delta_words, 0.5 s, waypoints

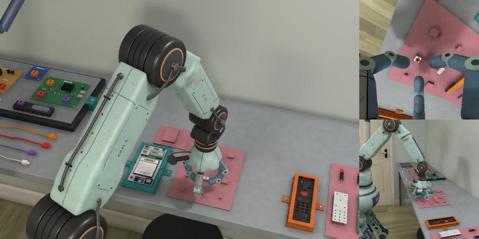R 106 1102 1060, 0 100 0, 26 0 97, 34, tips 0 -25 133, 22 13 132, -22 12 132. Base. Camera 1989, 3 63 77, 100 -4 0

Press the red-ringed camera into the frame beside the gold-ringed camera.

R right 1 down 9 near 2 tipaway 0 close 8t500505500i496498501m504498501
